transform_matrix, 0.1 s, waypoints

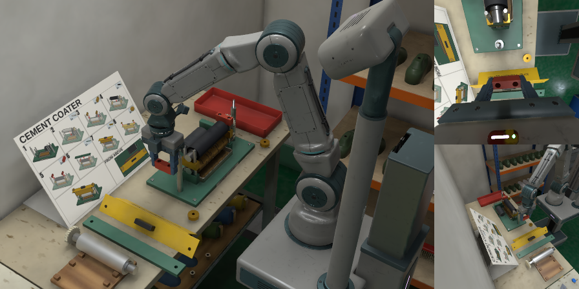R 472 132 173, 0 0 -100, -100 -4 0, 55. Base. Camera -352 1030 1208, 46 -64 -62, -81 -59 1
matrix: 0.044 -0.999 0.000 0.472 -0.999 -0.044 0.000 0.132 0.000 0.000 -1.000 0.173; gripper: 0.055
base: 0.000 0.000 0.000

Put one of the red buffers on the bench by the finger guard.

matrix: 0.058 -0.998 -0.004 0.474 -0.998 -0.058 0.005 0.146 -0.005 0.004 -1.000 0.123; gripper: 0.050
base: 0.000 0.000 0.001
